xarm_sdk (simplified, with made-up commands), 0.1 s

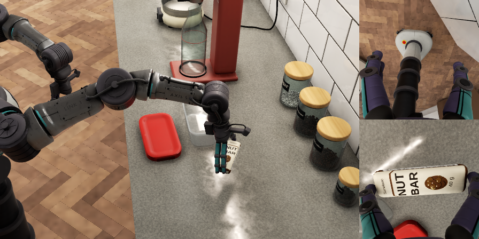R 354 -527 999, 7 -23 -97, -96 -28 0, 83, tips 0 -58 90, 8 60 90, -8 63 88. L 273 -37 962, 0 0 -100, 0 -100 0, 83, tips 0 50 96, 8 -49 97, -8 -49 97. Camera -383 -910 1813, 62 44 -65, 59 -81 1
right.set_servo_cartesian([354.2, -527.2, 998.6, -179.8, -14.0, -73.7])
right.set_gripper_position(850)
right.move_thumb(0.0, -58.5, 90.4)
right.move_index(7.6, 59.8, 90.1)
right.move_middle(-7.6, 63.5, 88.2)
left.set_servo_cartesian([273.1, -37.4, 962.2, -180.0, 0.0, 0.0])
left.set_gripper_position(850)
left.move_thumb(0.0, 50.0, 96.0)
left.move_index(7.6, -49.3, 96.7)
left.move_middle(-7.6, -49.3, 96.7)

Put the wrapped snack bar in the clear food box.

right.set_servo_cartesian([383.0, -488.2, 1000.5, -179.8, -14.0, -66.5])
right.move_thumb(0.0, -50.5, 94.4)
right.move_index(7.6, 47.9, 95.8)
right.move_middle(-7.6, 62.3, 88.9)
left.set_servo_cartesian([273.0, -37.3, 962.2, -180.0, 0.0, 0.0])
